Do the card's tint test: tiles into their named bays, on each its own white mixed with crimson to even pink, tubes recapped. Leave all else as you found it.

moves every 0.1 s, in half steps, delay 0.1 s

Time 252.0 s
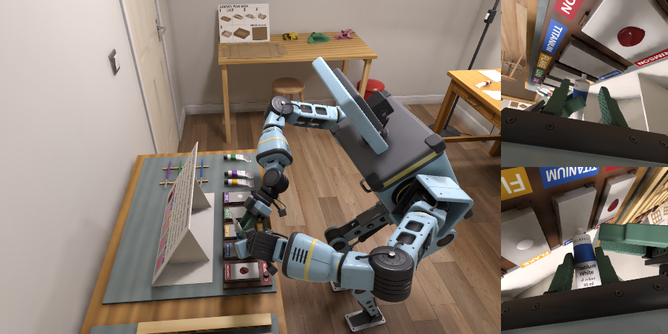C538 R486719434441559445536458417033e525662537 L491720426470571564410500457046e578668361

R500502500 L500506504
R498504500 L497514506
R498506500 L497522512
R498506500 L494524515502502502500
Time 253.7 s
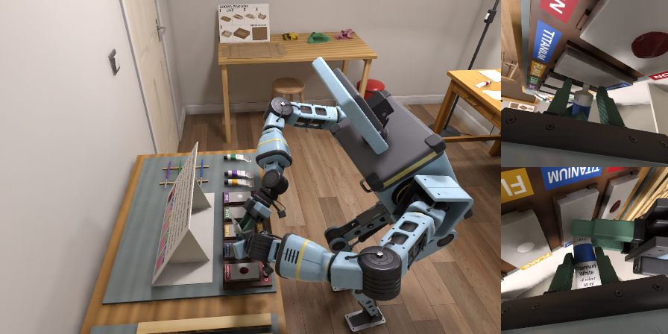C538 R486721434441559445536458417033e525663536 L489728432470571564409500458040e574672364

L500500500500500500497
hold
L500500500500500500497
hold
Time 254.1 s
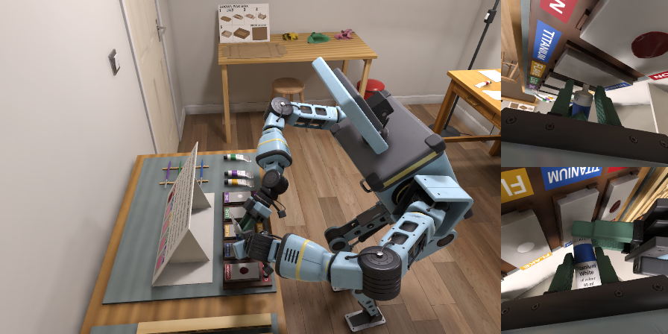C538 R486721434441559445536458417033e525663536 L489728432470571564409500458034e574672364

L500500500500500500497
hold
L500500500500500500497
hold
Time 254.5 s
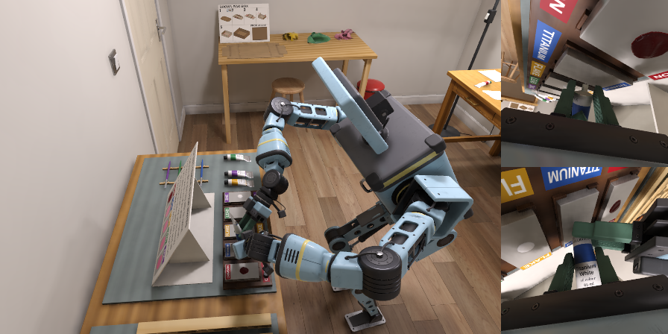C538 R486721434441559445536458417033e525663536 L489728432470571564409500458028e574672364

hold
hold
hold
hold
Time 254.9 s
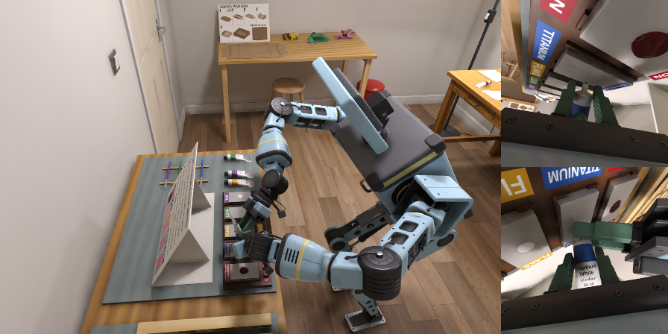C538 R486721434441559445536458417034e525663536 L489728432470571564409500458028e574672364

hold
hold
hold
hold
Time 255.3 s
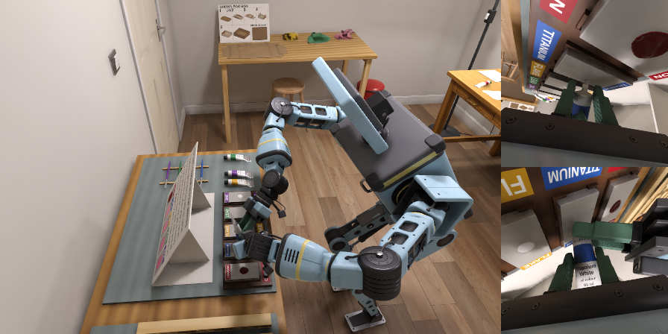C538 R486721434441559445536458417034e525663536 L489728432470571564409500458028e574672364

hold
hold
hold
hold
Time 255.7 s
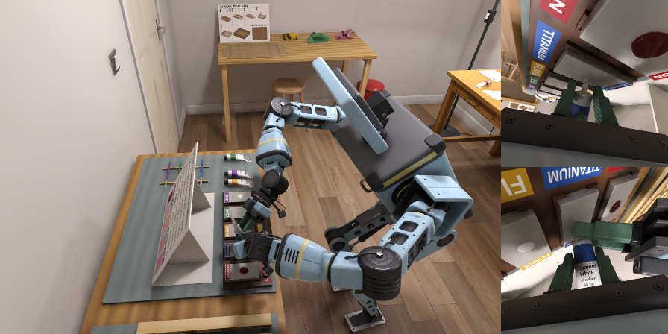C538 R486721434441559445536458417034e525663536 L489728432470571564409500458028e574672364

hold
hold
hold
hold
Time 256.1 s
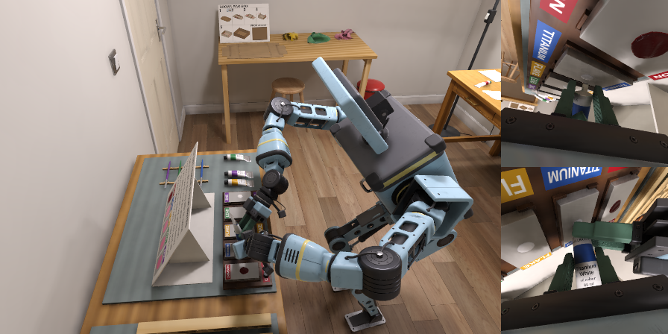C538 R486721434441559445536458417034e525663536 L489728432470571564409500458028e574672364

hold
hold
hold
hold
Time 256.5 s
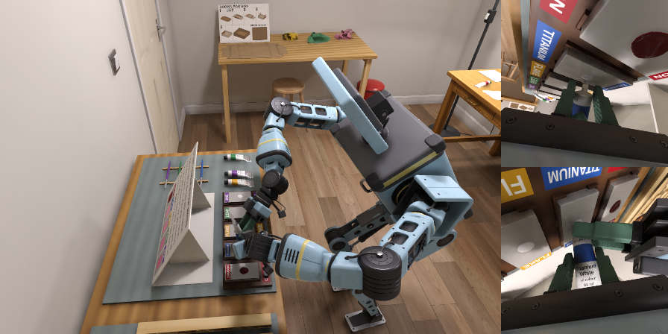C538 R486721434441559445536458417034e525663536 L489728432470571564409500458028e574672364

hold
hold
hold
L500498500500500500510
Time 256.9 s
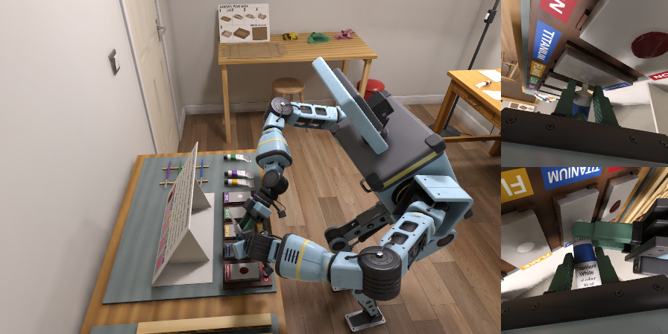C538 R486721434441559445536458417034e525663536 L489728432470571564409500458028e574672364

hold
hold
hold
hold
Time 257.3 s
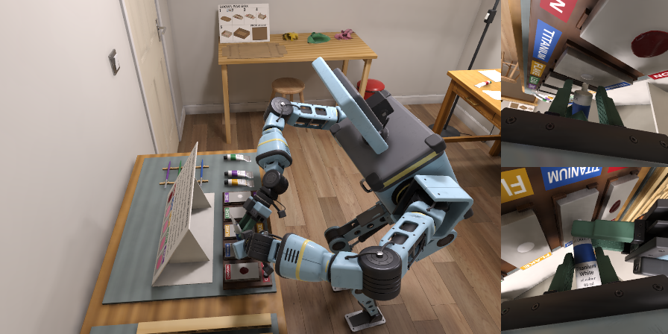C538 R486721434441559445536458417033e525663536 L489728432470571564409500458038e574672364

hold
R500502500 L503496494
R500506500 L506486487
R500506500 L511476477498502502497
L518468470494508503500
R500490500 L520474466485520510500
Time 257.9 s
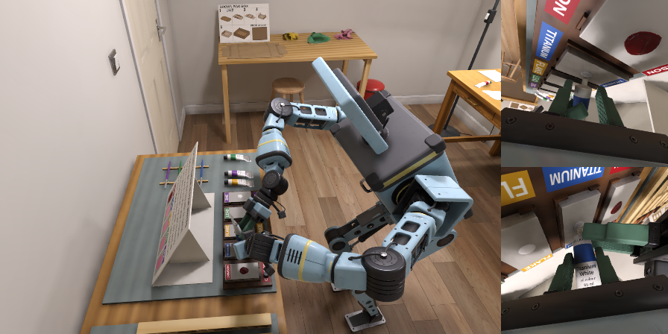C538 R486722434441559445536458417033e525663536 L490725429470571564409499458037e576671363

R500472500e506478501 L522488468472536519497
R500458504494504495500e507470509 L523502472461550524500e506476503
R499452512486508482500 L521506472457558527497
R496460522476514465500 L521506474457562525500
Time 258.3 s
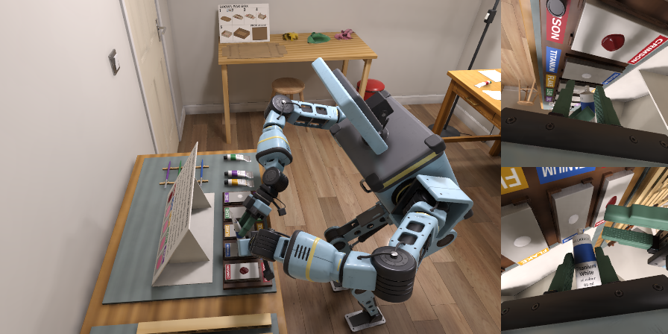C538 R486715434442559444533454417033e526659539 L495722421476581554403478490029e579666361

R492478531465522450500 L523508474457564521500
R490492535460526441500 L521506474460564518500
R490496537461528435500 L521506474462568514500
R492496537463530433500 L523506472463570510500
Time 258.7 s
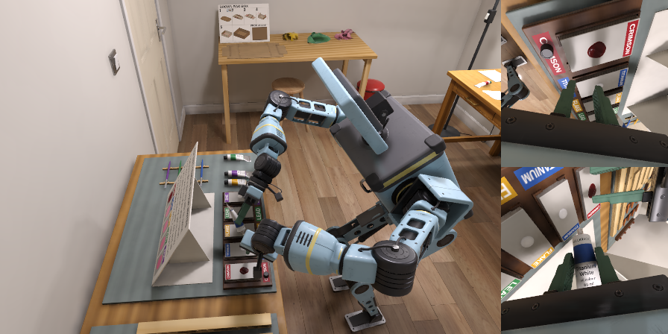C538 R485711440453563438503431428033e524662549 L500723416483591538413468537029e578664362

R492496537466530432500 L521506472465570508500e490484513
R492494537470530430500 L521506472467572504500e492482513
R492494537476528431500 L523504474468572500500
R493496540480530429500 L523508472470570497500
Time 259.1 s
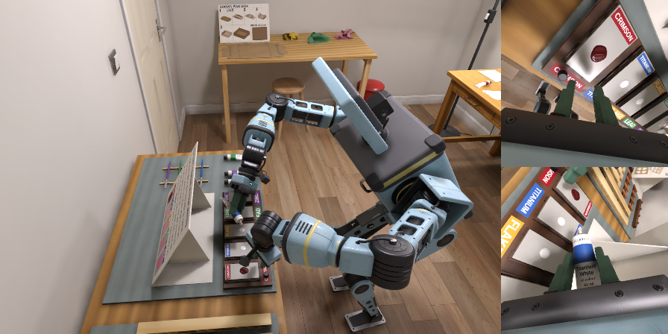C538 R483710448471565429450427453033e523670560 L504724411492598519448480583029e577661365

R493496540482530427500 L519510476474564495500
R494494538484530426500 L514516483482546496500
R494494538489530424500e502520516 L507520491490524497500
R494494536492526433500e501510510 L502518496
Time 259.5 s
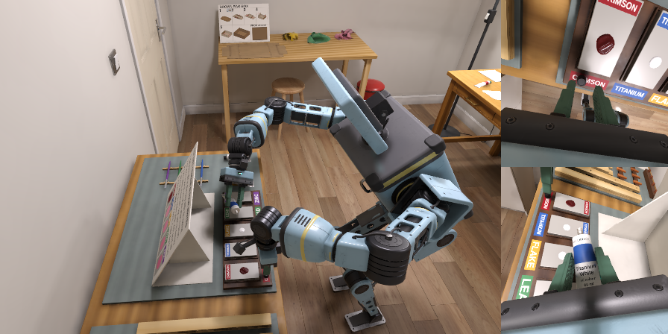C538 R481709456491565424411461478033e524677566 L508727406499600501490499599029e575660366

R495496526496518449500
R496498516498512468500
R499500506
hold
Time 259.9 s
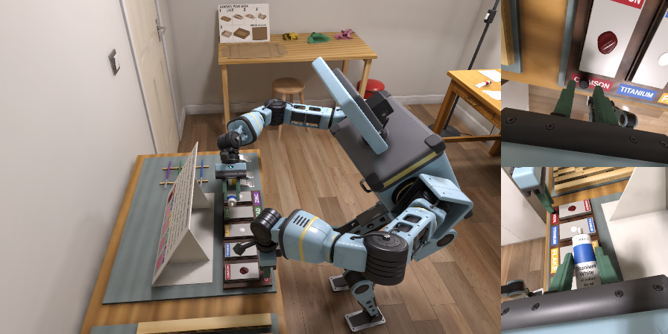C538 R480708462504562422400499494033e524679567 L509729405500600500493500600029e574661367

hold
hold
R500500500500500500500 L500508500
L500516500
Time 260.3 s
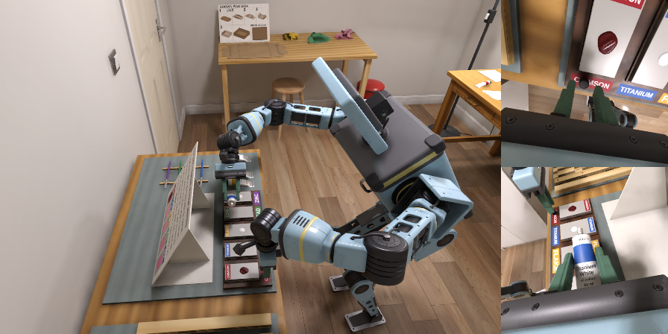C538 R480708463505562422400500494033e524679568 L509729405500600500493500600029e574661367

L500524500
L500524500
L502520500
L500514500
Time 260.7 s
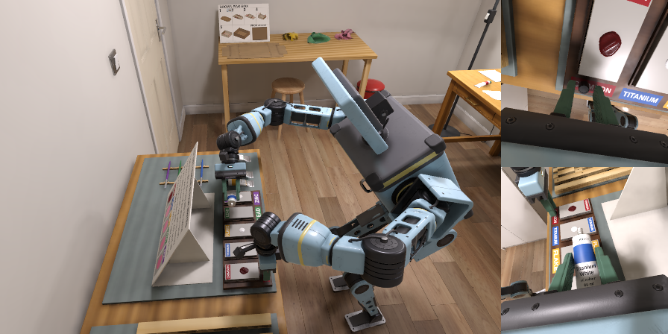C538 R480708463505562422400500494033e524679568 L509733405500600500493500600029e574663367

hold
hold
L500500500500502500497
hold
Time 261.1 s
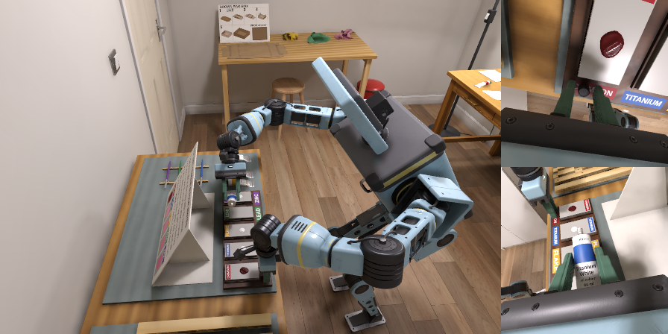C538 R480708462505562422400500494033e524679568 L509735405500600500493500600029e573664366

L500500500500500500497
hold
L500500500500500500497
hold
